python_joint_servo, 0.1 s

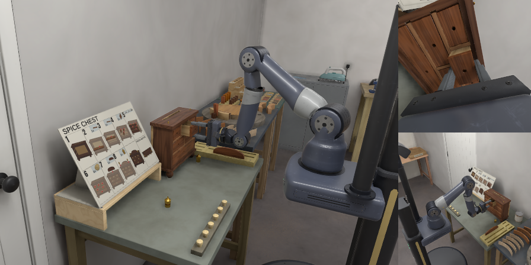R joints 17 66 105 -17 -82 -87, 612 -98 199, 100 0 0, 0 0 100, 46. Torso joints 537. Base. Camera 103 1152 685, 34 -88 -35, -92 -38 5
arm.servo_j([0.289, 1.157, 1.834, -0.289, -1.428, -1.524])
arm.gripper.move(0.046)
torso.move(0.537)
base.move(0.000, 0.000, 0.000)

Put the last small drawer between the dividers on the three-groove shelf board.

arm.servo_j([0.278, 1.161, 1.788, -0.279, -1.387, -1.514])
arm.gripper.move(0.035)
